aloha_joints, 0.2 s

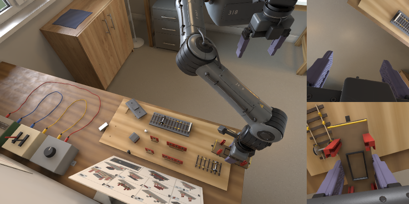R joints 84 9 -112 61 -72 5 84, 556 -101 865, -3 -7 -100, -87 49 0, 53. L joints 141 4 -104 113 -57 42 -154, 316 -55 1201, 0 0 -100, 0 -100 0, 94. Torso joints 618. Base. Camera 773 -367 1611, -56 -7 -83, 1 100 -9
[2.460, 0.065, -1.812, 1.978, -0.999, 0.736, -2.688, 1.00, 1.472, 0.151, -1.950, 1.073, -1.250, 0.086, 1.463, 0.57, 0.618, 0.000, 0.000, 0.000]

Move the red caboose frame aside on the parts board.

[2.460, 0.063, -1.811, 1.978, -1.000, 0.737, -2.687, 1.00, 1.468, 0.340, -1.919, 1.363, -1.195, -0.021, 1.486, 0.46, 0.618, 0.000, 0.000, 0.000]
